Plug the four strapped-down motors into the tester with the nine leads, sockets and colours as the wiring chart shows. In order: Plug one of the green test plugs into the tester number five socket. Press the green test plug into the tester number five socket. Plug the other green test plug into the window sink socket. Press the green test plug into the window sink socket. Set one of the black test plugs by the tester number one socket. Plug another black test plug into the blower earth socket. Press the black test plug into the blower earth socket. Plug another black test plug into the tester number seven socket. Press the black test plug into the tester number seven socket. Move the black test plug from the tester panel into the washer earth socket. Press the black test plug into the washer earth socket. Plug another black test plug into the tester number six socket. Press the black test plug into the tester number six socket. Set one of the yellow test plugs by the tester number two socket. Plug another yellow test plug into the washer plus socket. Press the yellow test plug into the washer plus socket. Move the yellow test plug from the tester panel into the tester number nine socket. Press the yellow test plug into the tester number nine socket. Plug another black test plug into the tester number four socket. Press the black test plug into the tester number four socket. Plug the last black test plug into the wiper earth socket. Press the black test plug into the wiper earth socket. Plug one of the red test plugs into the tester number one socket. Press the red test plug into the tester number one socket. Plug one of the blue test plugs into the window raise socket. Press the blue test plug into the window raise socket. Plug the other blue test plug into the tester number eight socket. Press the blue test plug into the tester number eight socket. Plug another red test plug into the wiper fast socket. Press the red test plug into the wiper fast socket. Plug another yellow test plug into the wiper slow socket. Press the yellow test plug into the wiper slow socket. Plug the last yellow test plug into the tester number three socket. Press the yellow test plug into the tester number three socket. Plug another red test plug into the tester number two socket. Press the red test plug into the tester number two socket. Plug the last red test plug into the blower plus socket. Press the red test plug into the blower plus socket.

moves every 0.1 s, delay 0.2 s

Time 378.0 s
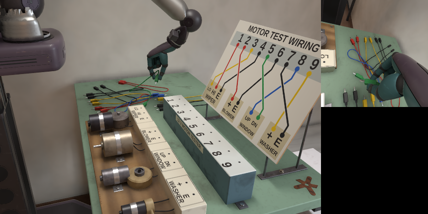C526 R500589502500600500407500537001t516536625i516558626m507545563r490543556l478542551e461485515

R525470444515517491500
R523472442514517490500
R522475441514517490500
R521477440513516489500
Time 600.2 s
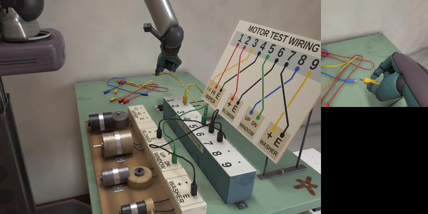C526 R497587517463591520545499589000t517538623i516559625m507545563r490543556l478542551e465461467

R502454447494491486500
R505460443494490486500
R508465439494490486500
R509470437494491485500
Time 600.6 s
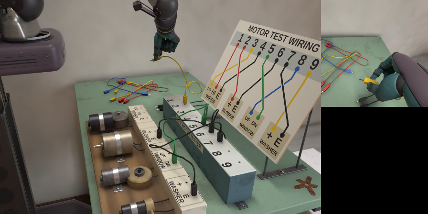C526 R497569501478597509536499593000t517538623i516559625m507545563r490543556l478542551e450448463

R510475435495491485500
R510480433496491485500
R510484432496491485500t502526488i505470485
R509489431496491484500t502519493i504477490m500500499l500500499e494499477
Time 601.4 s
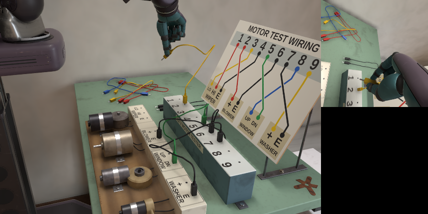C526 R506556456514599499515499599000t517537624i516558625m507545562r490543555l478542550e440443450

R508509430498491484500t501517494i503482493
R508512430499491484500
R507515431499491484500t501516494
R507517431500491484500i503483493e512529452
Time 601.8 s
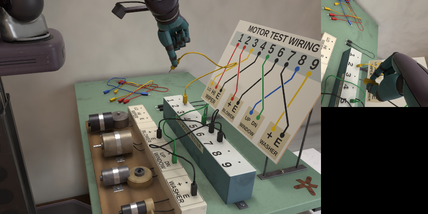C526 R510558432532595499504500600000t517537624i516558625m507545562r490544555l478542551e444448439

R507521432500491483500e510534448
R507525433501491483500e509540446
R506532437501491483500e509546446
R505539441502491484500e508553446
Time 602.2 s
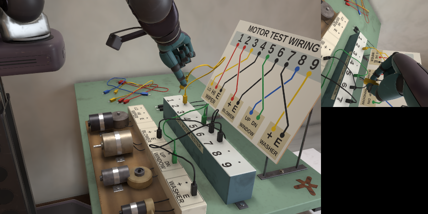C526 R514564409549587504493499600000t517537624i516558625m507545562r490544555l478542551e448459422

R504548450502491484500e507560448
R503556459502491484500e505567451
R502562470503492484500t501518493i503481492m500500501
R501562478503492484500t502522491i504478490r500499500
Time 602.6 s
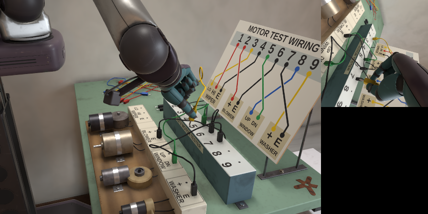C526 R517577390564576513481499598000t517537624i516558625m507545562r490544555l478542551e451479404

R496554484503493486500t501516494i503483493
R490543486502494488500
R484526486502496492500
R482513486501498495500t500517493
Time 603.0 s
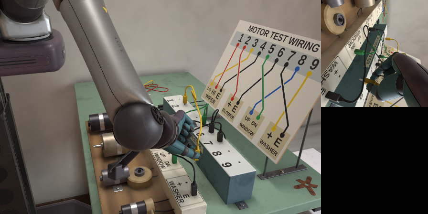C526 R518597382574563522472499596000t517537624i516558625m507545563r490543556l478542551e451502393

R487504489
hold
R497499499
Rt501518493i503481492
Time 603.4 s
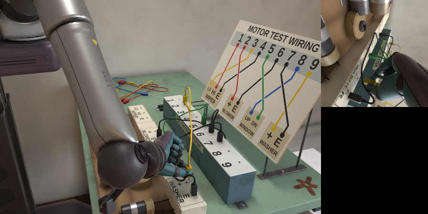C526 R513602378577558525469500595000t516537624i516558625m507545563r490543556l478542551e449507390

Rt501519493
hold
hold
hold
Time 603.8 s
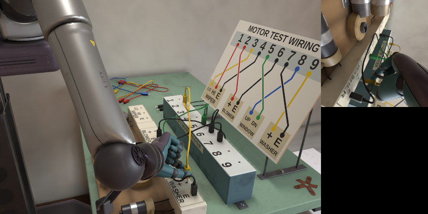C526 R513602378577558525469500595000t516537624i516558625m507545563r490543556l478542551e449507390

R499499502
hold
hold
hold
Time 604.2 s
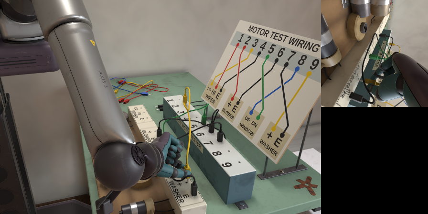C526 R513602378577559525469500595000t515537624i516558625m507545563r490543556l478542551e449506390

hold
Rt501518494i503482493
R500500501500500501500
R500499501502500504500
R500498501503500508500
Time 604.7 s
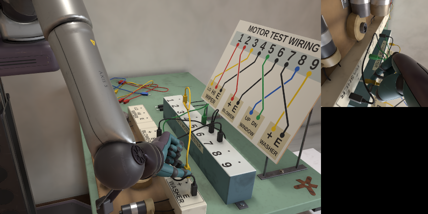C526 R513602378577559525469500595000t515537624i516558625m507545563r490543556l478542551e449506390

R500499500503500507500t502516494i503482493
R500501500i503483494
R499504500t502515494i503484494
R499505500t502514495
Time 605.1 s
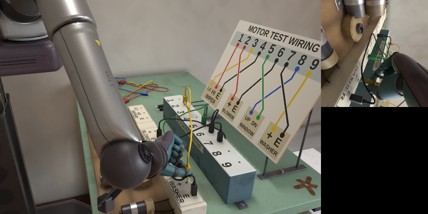C526 R513602378572563527470495595000t515537624i516558625m507545563r490543556l478542551e451508391

Ri503485494
hold
R499502501t502517494i503482493
Rt503522491i504477490
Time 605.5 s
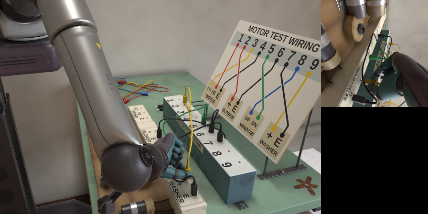C526 R513603378572563527469494595000t515537624i517559625m507545563r490543556l478542551e451509391

Rt503526488i504472487
Rt504529486i506469485
Rt505532484i507467482
Rt505533483i507465481
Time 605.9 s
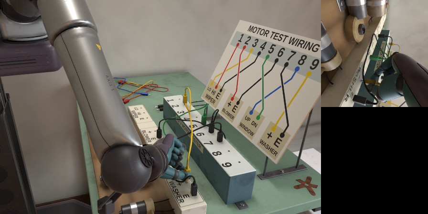C526 R513603378572563527469494595000t514538624i516559625m507545563r490543556l478542551e451509391

Rt505532484i507466482
Rt505530485i507468483
Rt504528487i506470485
R499499500t504527488i506471486
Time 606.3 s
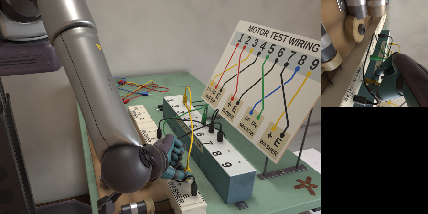C526 R513603378572563527469494595000t514538624i516558625m507545563r490543556l478542551e451509391

Rt504526489i505472487
R499500499t504525489
Rt503522491i504476490
R499502499t503523490i504474488
Rt503524489i504473487
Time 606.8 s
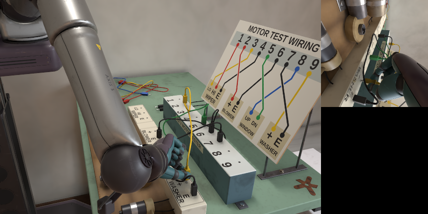C526 R513603378572563527469494595000t515538624i517559626m507545563r490543556l478542551e451509391

R500503500
R500504500i504473488
R500504500
R500504500
